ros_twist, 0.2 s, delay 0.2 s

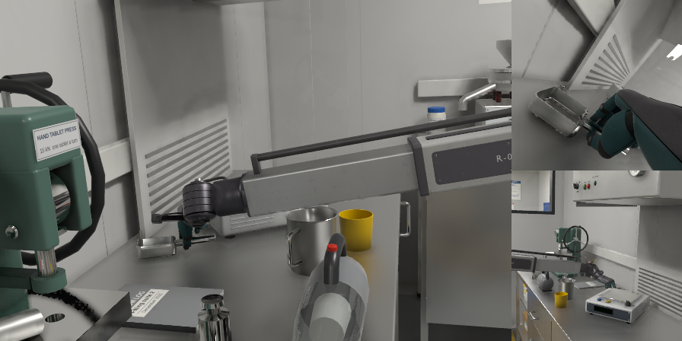R 616 -668 876, -4 -38 -92, -33 -87 37, 11, tips 15 35 121, 24 62 123, 6 61 122, -8 29 68, -16 30 59. Camera 1062 494 1315, -48 -85 -22, -86 50 -6

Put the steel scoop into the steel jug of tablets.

twist: {linear: {x: -0.039, y: 0.126, z: -0.001}, angular: {x: -0.01, y: 0.01, z: 0.25}}
gripper: {position: 0.000}
thumb: {thumb_x: 0.000, thumb_y: 0.000, thumb_z: 0.000}
index: {index_x: 0.000, index_y: 0.000, index_z: 0.000}
middle: {middle_x: 0.000, middle_y: 0.000, middle_z: 0.000}
ring: {ring_x: 0.001, ring_y: 0.002, ring_z: -0.005}
little: {little_x: -0.004, little_y: 0.004, little_z: -0.007}
